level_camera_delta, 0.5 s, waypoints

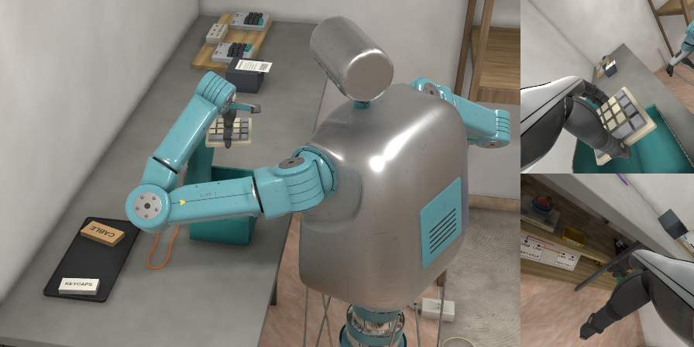R 274 1282 1939, 0 100 0, -77 0 64, 96, tips 15 -12 123, 21 106 124, 4 106 125. L -69 917 1612, 4 98 21, 2 21 -98, 82, tips 14 4 125, 21 -93 126, 4 -94 125. Base. Camera 2026, 0 54 84, 100 -1 0

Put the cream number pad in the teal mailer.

R500500500500500500500i500500500m500500500 L500635535482519506485t502469500i499518500m500512499 B500500500
